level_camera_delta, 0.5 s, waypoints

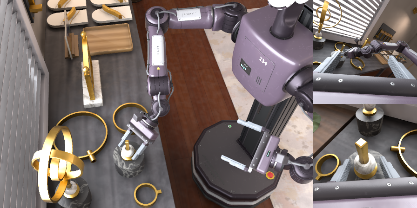R -93 1109 599, -57 61 -55, -70 0 72, 66. L 242 865 503, -86 8 51, 43 -42 80, 110. Camera 1223, 1 81 59, 100 -1 0

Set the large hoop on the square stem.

R510470540499490500470 L500500500500500500500
